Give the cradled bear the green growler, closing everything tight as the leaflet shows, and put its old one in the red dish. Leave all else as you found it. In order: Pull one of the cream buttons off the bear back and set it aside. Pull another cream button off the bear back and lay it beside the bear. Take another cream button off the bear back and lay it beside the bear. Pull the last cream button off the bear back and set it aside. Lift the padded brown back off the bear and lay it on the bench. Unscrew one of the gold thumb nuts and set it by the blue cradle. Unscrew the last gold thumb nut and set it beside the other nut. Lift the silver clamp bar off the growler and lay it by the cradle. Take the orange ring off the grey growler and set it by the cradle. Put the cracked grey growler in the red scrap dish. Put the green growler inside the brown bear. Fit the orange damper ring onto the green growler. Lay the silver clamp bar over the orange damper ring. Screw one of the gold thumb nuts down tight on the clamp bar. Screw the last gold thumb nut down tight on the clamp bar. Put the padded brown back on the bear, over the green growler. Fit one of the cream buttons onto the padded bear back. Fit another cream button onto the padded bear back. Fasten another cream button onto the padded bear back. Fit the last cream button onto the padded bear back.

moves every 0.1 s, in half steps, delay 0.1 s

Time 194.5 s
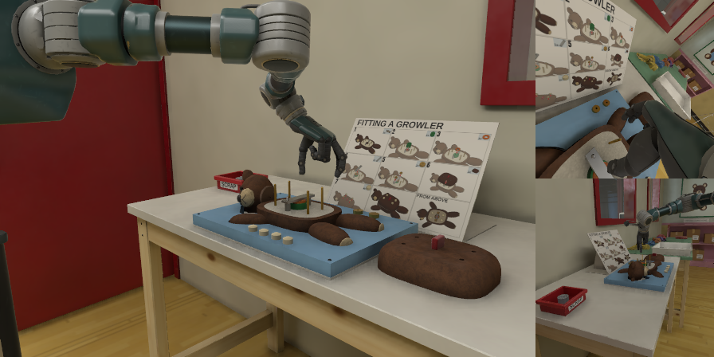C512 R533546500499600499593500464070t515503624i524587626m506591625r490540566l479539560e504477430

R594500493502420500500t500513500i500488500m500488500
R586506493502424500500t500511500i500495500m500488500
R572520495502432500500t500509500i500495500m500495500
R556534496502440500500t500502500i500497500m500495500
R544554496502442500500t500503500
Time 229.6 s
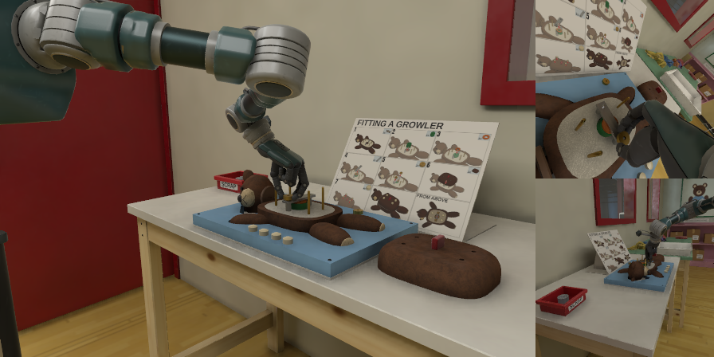C512 R511560496500600502592501461016t511530624i523559624m506564625r489543556l478542551e503488426

hold
hold
R497498496500520498500
R500498498500538498500t505519494
R500498498498546498500
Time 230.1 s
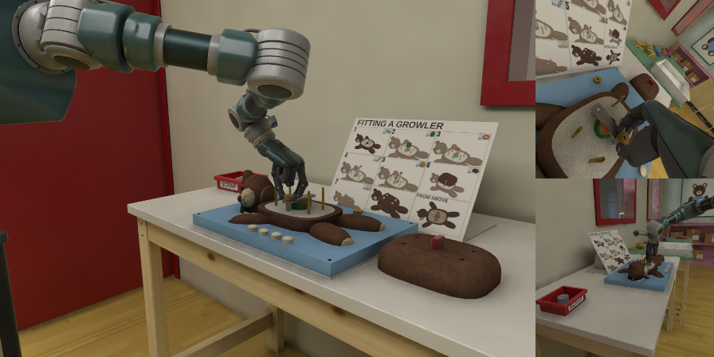C512 R511560495500600501586501449016t512531624i524559625m506564625r489543556l478542551e503488429

R498498498498544500500
R497498496498530500500
Rt507519494m500489495
hold
hold
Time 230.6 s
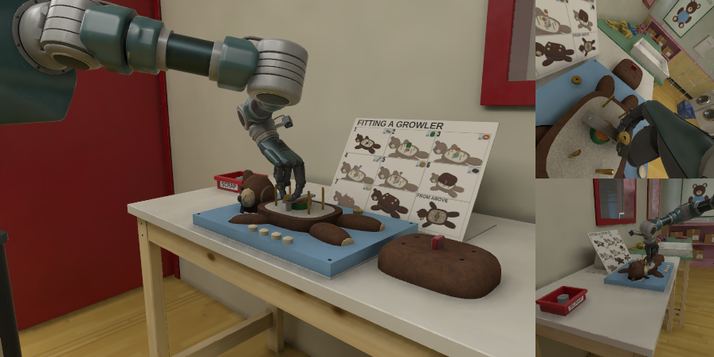C512 R511560495500600500568500426016t512531624i524559625m506564625r489543556l478542551e502491434

R498496498500500500500t504510497i499498499m499494498
Rt499500500i499500500m499500500
Rt500499500i500501500m500501500
R496494499t500499500i500502500m500502500
R496494499t500499500i500502500m500502500
R498492498t500498500i500503500m500503500
R498482500500494500500t501493500i500510500m500506500r500500503l501498502
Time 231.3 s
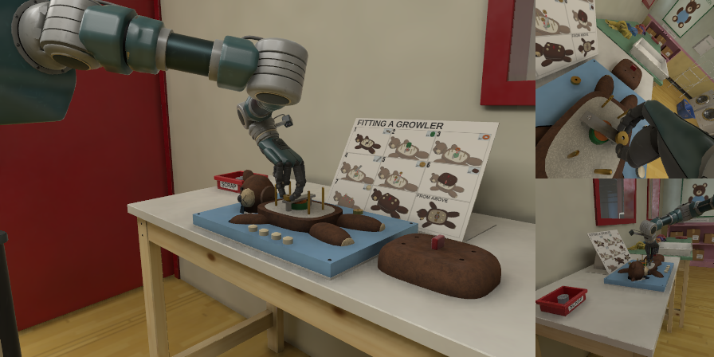C512 R511559495500600500568500426021t512528624i524561625m506567626r489543556l478542551e502491434

R498466500500484500500t502494500m500504500r500499504l501498503
R500452500500472500500t503496500r500498507l501498505
R506446501500460500500l500499504
R526454508500452500500r500500503e504468465
R551468513500446500500r500500502l500500502e503466459
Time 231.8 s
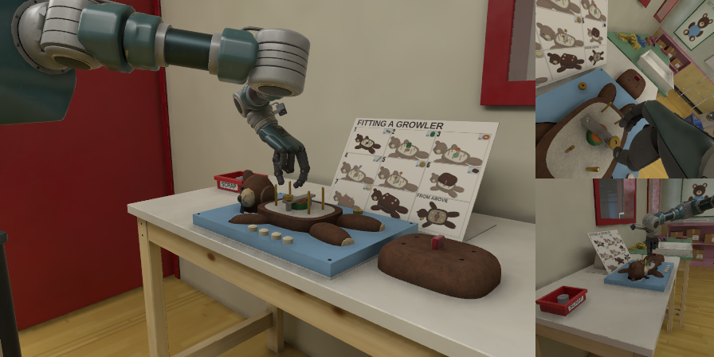C512 R512550495500600500580500440034t514522624i524571625m506572626r490541562l479539556e503487429

R579484522500434502500r500500502
R602496526500426502500l501500502
R614502526502422500500r500500502
R612504527502422500500
R596514524502428500500
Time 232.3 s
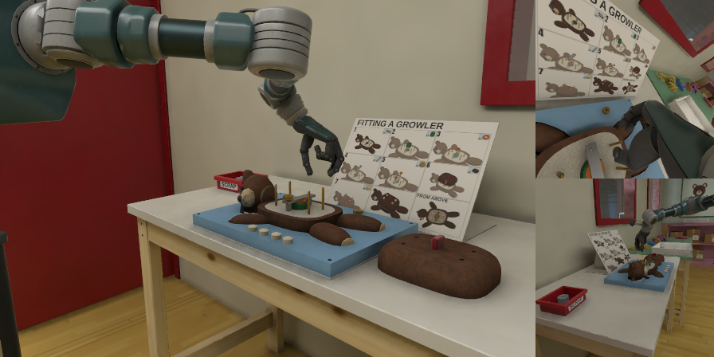C512 R534546501499600500600501497035t515522624i524571625m506572626r490541565l479539559e503481419

R577528521502436500500
R562554515502440500500
R549574512504444499500
R531578505504462499500e502520524
R513566502502482500500
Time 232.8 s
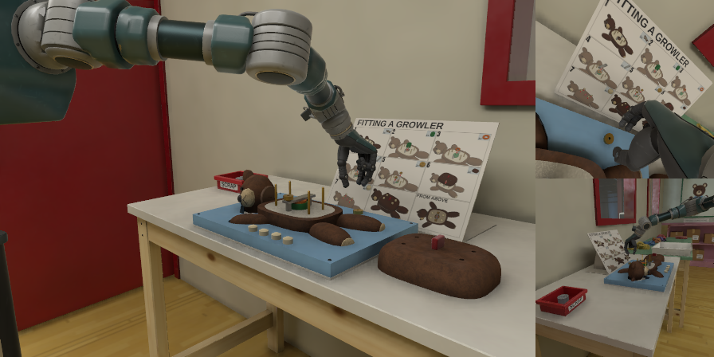C512 R554556506499600499585502553035t515522624i524571625m506572626r490541566l479539559e503483419

R500538502
R496516499
hold
hold
R496514499502500500500
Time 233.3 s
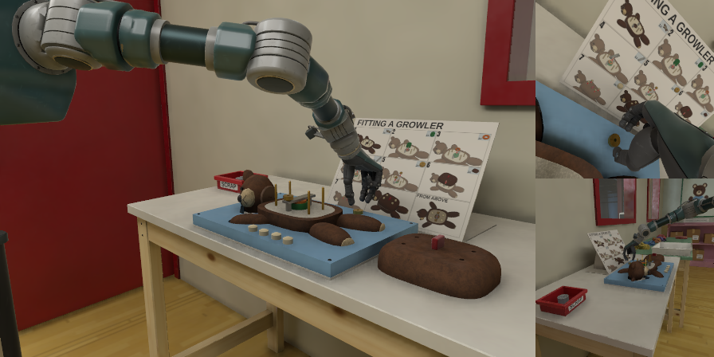C512 R557566507499600500580501559035t515522624i524571625m506572626r490541566l479539559e503485422

R495530497
R495534497
R496526499500500498500
R496514499
hold
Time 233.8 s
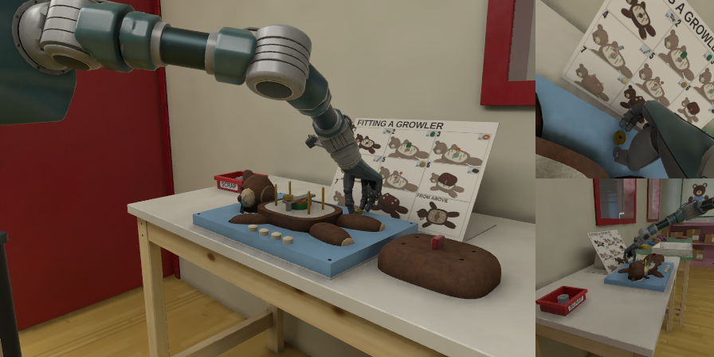C512 R557572506500600500580500559035t515522624i524571625m506572626r490541566l479539559e503488423

hold
Rt500502501i500499501m500497500
Rt500505501i500497501m500495500
Rt500505500i500496500m500494500
Rt500507500i500494500m500494500
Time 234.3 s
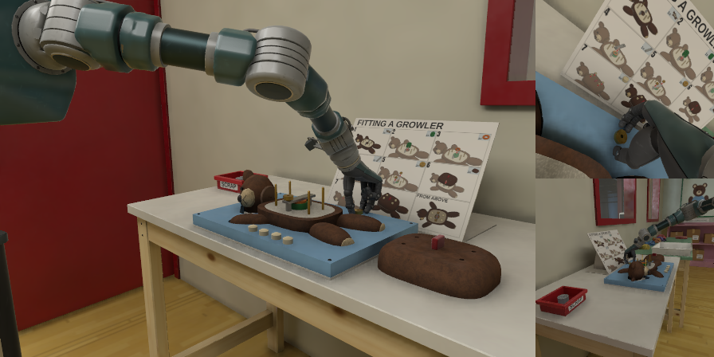C512 R557573506500600500581500559030t515525625i524570626m506568626r490541566l479539559e502488423

Rt500506500i500498500m500494500
Rt500505500m500494500
Rt500501499m500494499
Rt501508498i499492498m500496498r500500499
Rt501514496i499489498m500495497r500500497l500500498
